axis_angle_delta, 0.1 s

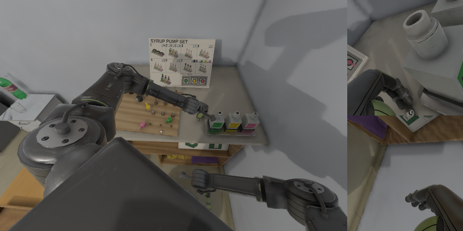R 241 -76 686, -36 -56 -75, 91 -4 -40, 96, tips 15 -12 123, 21 106 124, 4 106 125, -13 107 122, -28 104 102. L 521 186 818, 4 -2 -100, -100 3 -4, 22, tips 15 -28 124, 24 -66 125, 7 -65 125, -10 -40 66, -22 -39 60. Base. Head 37 53. Camera 82 47 1418, 47 36 -80, 61 -79 0

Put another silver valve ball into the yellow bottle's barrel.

right position: 0.0 0.0 0.0; thumb: 0.0 0.0 0.0; index: 0.0 0.0 0.0; ring: 0.0 0.0 0.0
left position: 0.0 0.0 -0.2; gripper: 2.3; thumb: 0.0 0.1 0.0; index: 0.0 0.0 0.0; middle: 0.0 0.0 0.0; ring: 0.0 0.0 -0.1; little: 0.0 0.0 0.0
base: 0.0 0.0 0.0
